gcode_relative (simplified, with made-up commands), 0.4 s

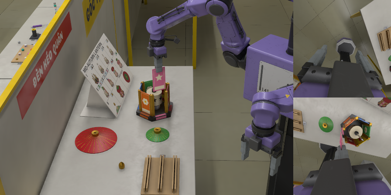R 254 -541 279, 1 1 -100, -38 -93 -1, 2. L 528 180 327, 0 0 -100, 0 -100 0, 94. Base. Camera 1454 718 1239, -56 -63 -54, -73 69 -5

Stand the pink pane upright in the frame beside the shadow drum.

T1 G91 G1 X-2.9 Y-2.7 Z-13.9 A-0.4 B0.1 C-0.3 S0.0
